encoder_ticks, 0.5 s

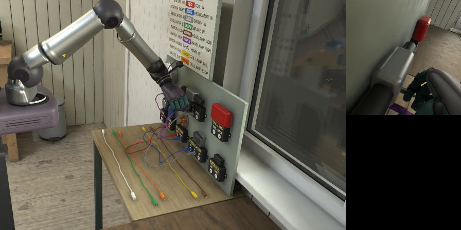R joints 22 53 35 87 90 -71 -26, 645 -140 211, 35 -18 -92, -9 -98 15, 10, tips 17 30 107, 17 65 108, 7 44 74, -10 40 65, -22 39 59. Torso joints 755. Base. Camera -85 -1220 742, 49 78 -39, 86 -50 7
2302,2653,2443,3043,3076,1242,1748,10,17,30,107,17,65,108,7,44,74,-10,40,65,-22,39,59,755,0,0,2048

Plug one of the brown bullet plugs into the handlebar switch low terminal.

2380,2579,2443,3132,3107,1248,1793,21,17,22,107,17,73,107,7,44,74,-10,40,66,-22,39,59,755,0,0,2048
